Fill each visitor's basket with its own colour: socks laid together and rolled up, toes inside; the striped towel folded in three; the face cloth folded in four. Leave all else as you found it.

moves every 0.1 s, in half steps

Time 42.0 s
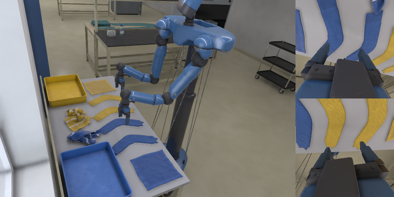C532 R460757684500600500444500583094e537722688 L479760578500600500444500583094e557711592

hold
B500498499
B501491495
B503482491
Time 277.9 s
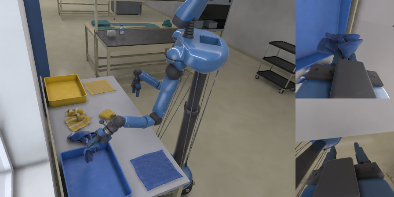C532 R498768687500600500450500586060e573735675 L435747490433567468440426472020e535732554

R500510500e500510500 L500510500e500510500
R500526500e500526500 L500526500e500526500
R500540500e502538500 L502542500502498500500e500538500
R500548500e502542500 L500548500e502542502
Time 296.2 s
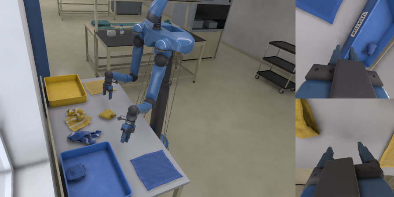C532 R432780683496600495434501575081e488749739 L484767527480590461437458435030e527743618

R514496445494536502500
R514498449496536500500
R514500451496536498503
R513500453494534498500
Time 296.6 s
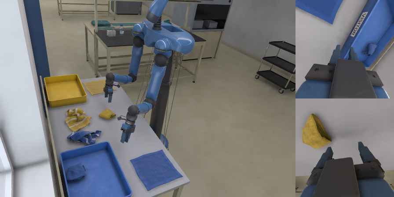C532 R436780672494600494456503590084e486748735 L484767527480590461437458435030e527743618

R513498453494534498500
R513500455496536496500
R511500455496536496503
R511500457496534498500
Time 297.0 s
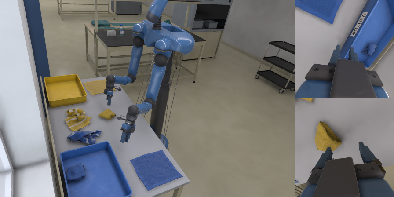C532 R438780662494600492482507598087e484747729 L484767527480590461437458435030e527743618

R511500459494534498500
R511502461494536498500
R511502461496536498503
R509502463496534498500
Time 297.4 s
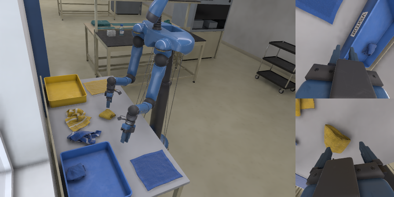C532 R441780653494599491509510599090e482746724 L484767527480590461437458435030e527743618

R509502465496534498500
R508504469496536498500
R508504469494536498504
R506506472494534498500
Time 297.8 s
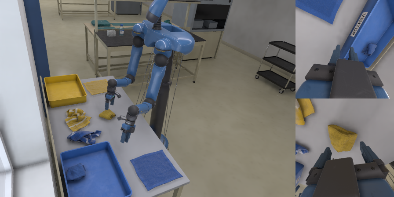C532 R443781645493599489536513593094e482745720 L484767527480590461437458435030e527743618

R506508476496532498500
R503506482496528498500
R503504488498520498500
R502502494498510498500
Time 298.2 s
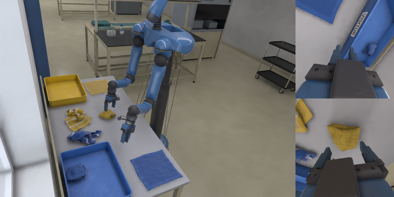C532 R444783641492599489554514583094e481744718 L484767527480590461437458435030e527743618

hold
hold
hold
hold
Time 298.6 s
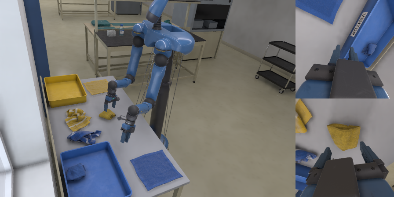C532 R444783641492599488555514582094e481744718 L484767527480590461437458435030e527743618

R502508496500500496500
R503520492501500492500
R505530488501498488500
R507534488501498484500
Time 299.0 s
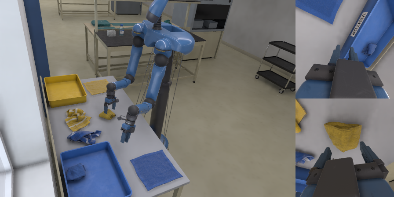C532 R445788639500599489555509583094e480743716 L484767527480590461437458435030e527743618

R505534490501500486500
R502534496503500490500
R502534500
R500532500
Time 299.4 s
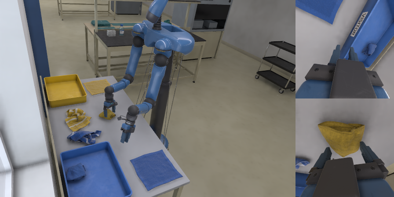C532 R445796638506599491556505583094e478742714 L484767527480590461437458435030e527743618

R500530500
R500526500500500498500
R500520500
R500514500502500500490
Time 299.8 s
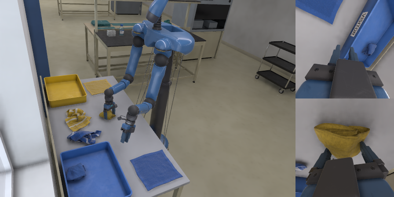C532 R445801638507599491556504583094e478742714 L484767527480590461437458435030e527743618

R500508500500500502500
R498504498498500502490
R498502498
R496502496496500502500
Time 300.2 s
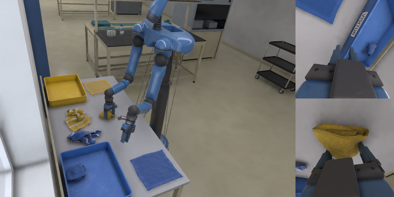C532 R445801637506599491556505583084e478742714 L484767527480590461437457435030e527743618

R496502494494500504490
R496502496494500504490
R496502496494500506490
R496502496492500505500
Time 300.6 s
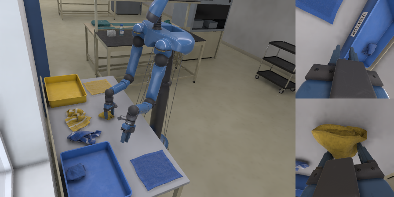C532 R444801636503599487556509583074e479742715 L484767527480590461437458435030e527743618

R498502496487500507490
R498502496485500509490
R498504498485500509490
R498506498485500509500
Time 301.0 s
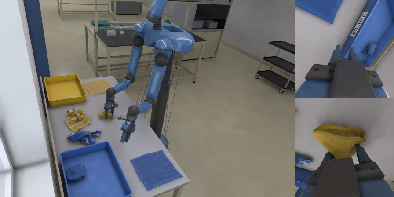C532 R444800636497597477555520581064e481744719 L484767527480590461437457435030e527743618

R498506498489500507490
R498506498492500505490
R498506500496500504490
R500506500498500502490
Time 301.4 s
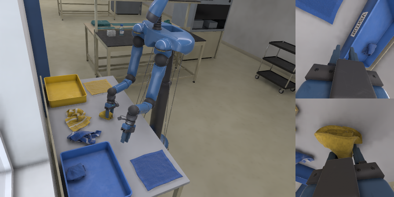C532 R443800635494596474554525580046e483745722 L484767527480590461437458435030e527743618

R500504500498500500490
R500504500498500500490
R500504500498500500490
R502504500500500500490
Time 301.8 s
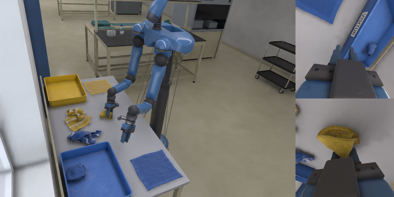C532 R443800635494596473554526580027e483746723 L484767527480590461437458435030e527743618

R500502500500500500493
hold
R500504502
hold
R500502502
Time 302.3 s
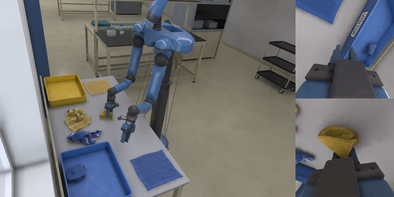C532 R443800635494596472554526580024e483746723 L484767527480590461437458435030e527743618

R500494502502500502496
R498484502502500504510
R496470502500500506500
R494460502499500508505
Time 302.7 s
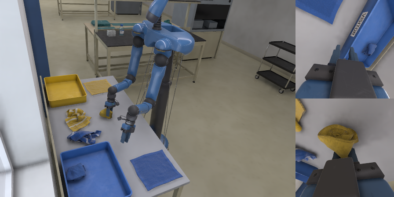C532 R442796635491596473553528580023e483746723 L484767527480590461437458435030e527743618

R492454503499500510500
R488452505499500510500
R481450509501494514500
R475446512501488520500
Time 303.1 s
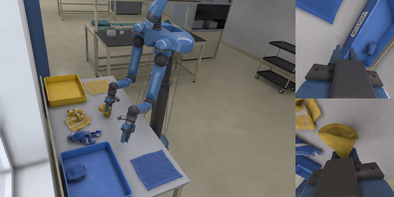C532 R439785637482594472547533582029e484746723 L484767527480590461437458435030e527743618

R464442521498484524500
R456438531498482524500
R449438538498480526500
R443440542498480526500
